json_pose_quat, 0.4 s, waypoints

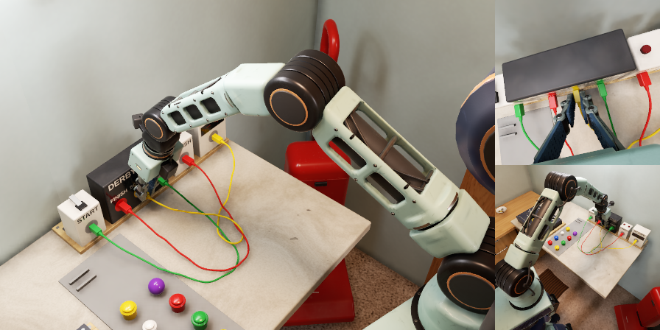R 678 258 75, 34 11 -93, 28 -96 -1, 13. Base. Camera -201 558 1035, 60 -39 -70, -55 -84 0
{"arm": {"position": [0.678, 0.258, 0.075], "rotation": [0.031, -0.973, -0.140, -0.179], "gripper": 0.013}, "base": [0.000, 0.000, 0.000]}

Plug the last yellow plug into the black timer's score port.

{"arm": {"position": [0.680, 0.259, 0.075], "rotation": [0.034, -0.972, -0.140, -0.188], "gripper": 0.000}}
